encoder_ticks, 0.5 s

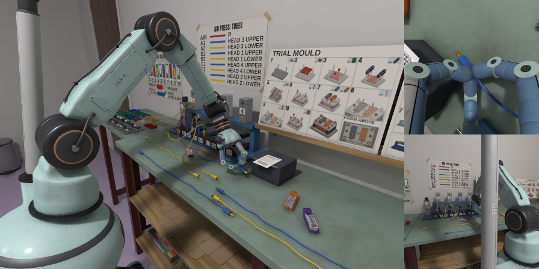R joints -3 32 101 -48 51 -49, 472 -119 37, -2 -58 -82, 4 82 -58, 2, tips 0 -7 130, 9 4 132, -9 3 133. Torso joints 202. Base. Camera -111 -610 438, 60 73 -34, 77 -64 -2
2015,2410,3202,1503,2634,1495,2,0,-7,130,9,4,132,-9,3,133,202,0,0,2048

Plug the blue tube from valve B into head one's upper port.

1963,2236,3276,1528,2691,1374,0,0,-1,127,-5,-3,122,5,-3,122,202,0,0,2048
